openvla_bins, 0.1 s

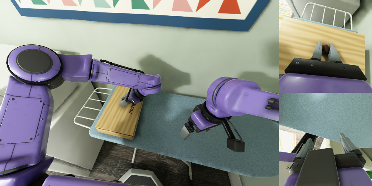R 213 144 396, 0 67 74, 95 -23 20, 92. L -85 44 560, -64 39 66, 21 -73 64, 25. Base. Camera 1402, 0 -67 -74

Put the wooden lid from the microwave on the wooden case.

128 128 128 128 128 128 250 128 129 129 128 128 128 1 128 128 128
